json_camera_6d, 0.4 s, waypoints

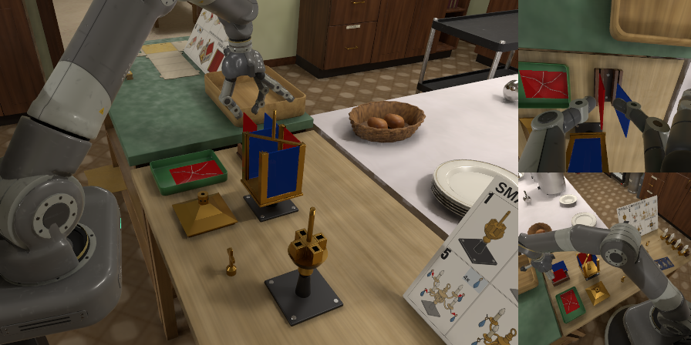R -35 -180 1209, 7 80 59, 90 -31 31, 28, tips 0 -27 176, 30 123 158, 0 24 178, -30 125 157. Camera 1456, 2 -83 -56
{"arm": {"position": [-0.035, -0.180, 1.209], "rotation": [-0.431, -0.511, 0.743, 0.900, -0.306, 0.312], "gripper": 0.028, "thumb": [0.000, -0.027, 0.176], "index": [0.030, 0.123, 0.158], "middle": [0.000, 0.024, 0.178], "ring": [-0.030, 0.125, 0.157]}}

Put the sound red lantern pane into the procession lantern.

{"arm": {"position": [-0.036, -0.165, 1.219], "rotation": [-0.429, -0.519, 0.739, 0.901, -0.307, 0.307], "gripper": 0.028, "thumb": [0.000, -0.026, 0.176], "index": [0.030, 0.125, 0.156], "middle": [0.000, 0.025, 0.178], "ring": [-0.030, 0.124, 0.157]}}
